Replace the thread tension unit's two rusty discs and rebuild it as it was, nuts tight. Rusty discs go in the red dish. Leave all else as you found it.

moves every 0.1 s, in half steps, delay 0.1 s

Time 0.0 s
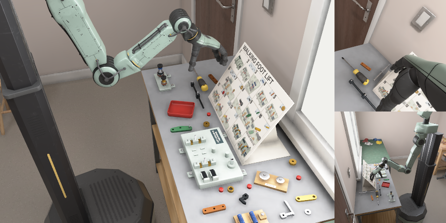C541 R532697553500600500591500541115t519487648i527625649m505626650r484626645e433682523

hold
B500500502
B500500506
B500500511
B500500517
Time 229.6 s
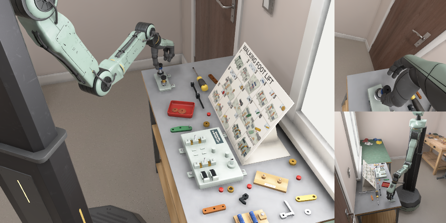C541 R485724603501600502559497581062t519514648i531595650m508596650r487548580e428676500

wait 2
R499500514t500504500
R496500526
R499498530t502507500
R504498527t503510500
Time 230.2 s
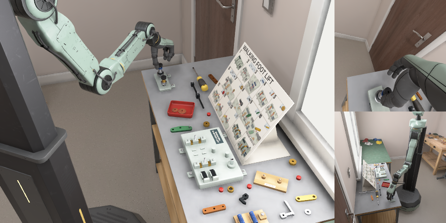C541 R485724605501600502559498581067t518510649i531595650m508596650r487548580e428675503

R513500522t501513500
R522500515t499514500
R528500505t496512500
R528500494t494508499
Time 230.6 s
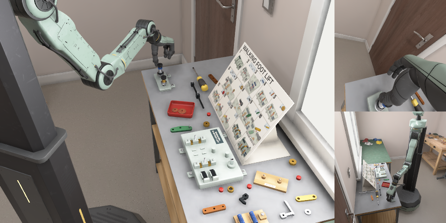C541 R487724610501600502560497580056t526520649i531595650m508596650r487548580e431673507

R524500484t492501499
R515502478t492496500
R506504474t493492500
R497504475t495489501
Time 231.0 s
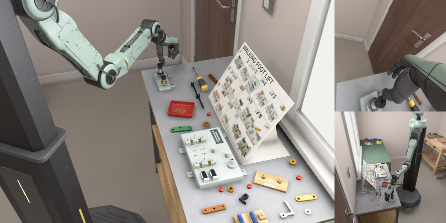C541 R491723607501600503560497580048t519529648i531595650m508596650r487548580e432674505

R487504478t497487501
R480504486t500486501
R474504496t503487501
R473502504t506491500
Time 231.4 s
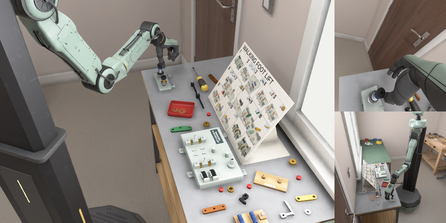C541 R489723603502600502559497580059t512517648i531595650m508596650r487548580e429676502

R475502514t508495500
R483500521t509500500
R493500523t508504501
R501500524t507508501
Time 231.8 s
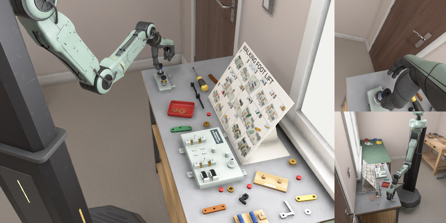C541 R485724606501600502559497581070t518506648i531595650m508596650r487548580e429675503

R510500519t504510501
R518498514t501512500
R524500505t498512500
R527500496t495511499
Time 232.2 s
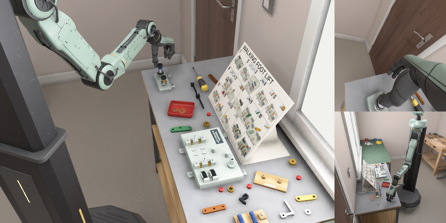C541 R487724610501600502559497580064t528513649i531595650m508596650r487548580e431673507

R525500486t491508499
R522502477t488502499
R512504470t488496500
R497506471t490491501
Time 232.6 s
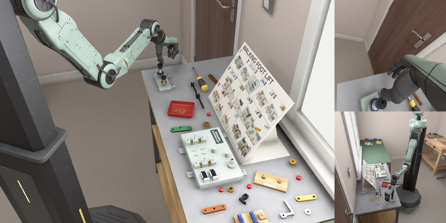C541 R492723607501600503560497580048t522528647i531595650m508596650r487548580e432674505

R485504479t494488501
R477504487t498487501
R475504497t502489501
R474502505t505493501
